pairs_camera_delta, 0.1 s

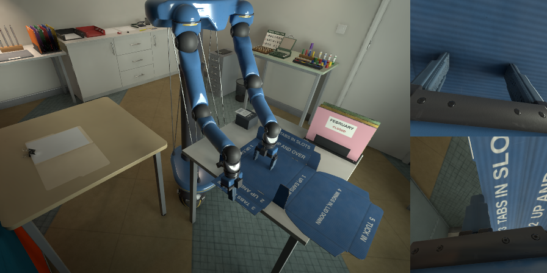R 121 276 1015, 5 90 42, 71 -33 62, 0. L 322 143 1230, -4 80 60, 70 46 -55, 93. Base. Camera 856, 5 -80 -60

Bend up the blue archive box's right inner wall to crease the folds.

R: position x=+12 y=-18 z=-3 rotation rx=+1.4 ry=+0.6 rz=-0.9 | L: position x=-2 y=+10 z=+9 rotation rx=-0.2 ry=-0.2 rz=+0.1 grip=-1 | base forward=+0 left=+0 turn_left=+0.0
